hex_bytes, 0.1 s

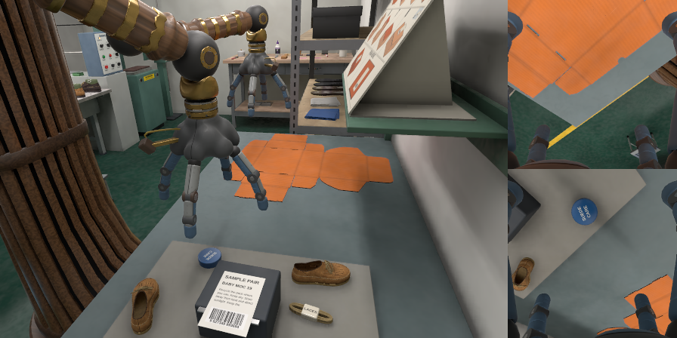R -101 341 567, 0 100 1, 23 -1 97, 195, tips 0 -110 179, 109 0 179, 0 109 179, -109 0 179. L 7 291 1145, 0 100 1, -23 1 -97, 195, tips 0 110 179, 110 0 179, 0 -110 179, -110 0 179. Base. Camera 500, -2 44 90, 100 4 0

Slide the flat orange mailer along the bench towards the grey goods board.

80380D7FB8008008000008008008008008008008008008008008008007FE7F18048008008000008008008008008008008008008008008008007FD80C7FF
